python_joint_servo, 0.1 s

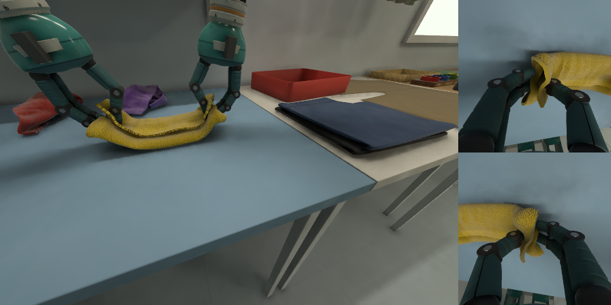R joints 124 59 -111 105 -78 50 -25, 515 -116 58, 9 17 -98, 0 -99 -17, 10, tips 0 -19 146, 12 9 146, -12 7 146. L joints 115 58 -97 102 -83 58 -24, 521 96 59, 9 -18 -98, -1 -98 18, 5, tips 0 16 146, 12 -7 147, -12 -6 147. Torso joints 409. Base. Head -20 35. Camera 182 -30 174, 77 -28 -58, -34 -94 0
right.servo_j([2.165, 1.038, -1.929, 1.828, -1.367, 0.877, -0.430])
right.gripper.move(0.010)
right.move_thumb(0.000, -0.019, 0.146)
right.move_index(0.012, 0.009, 0.146)
right.move_middle(-0.012, 0.007, 0.146)
left.servo_j([2.007, 1.017, -1.694, 1.787, -1.455, 1.016, -0.410])
left.gripper.move(0.005)
left.move_thumb(0.000, 0.016, 0.146)
left.move_index(0.012, -0.007, 0.147)
left.move_middle(-0.012, -0.006, 0.147)
torso.move(0.409)
base.move(0.000, 0.000, 0.000)
head.move(-0.349, 0.619)

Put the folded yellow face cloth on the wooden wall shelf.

right.servo_j([2.189, 1.061, -1.921, 1.854, -1.375, 0.888, -0.416])
right.gripper.move(0.000)
right.move_thumb(0.000, -0.011, 0.143)
right.move_index(0.012, 0.004, 0.144)
right.move_middle(-0.012, 0.001, 0.144)
left.servo_j([2.033, 1.034, -1.685, 1.812, -1.461, 1.031, -0.383])
left.gripper.move(0.000)
left.move_thumb(0.000, 0.008, 0.143)
left.move_index(0.012, 0.001, 0.144)
left.move_middle(-0.012, 0.000, 0.145)
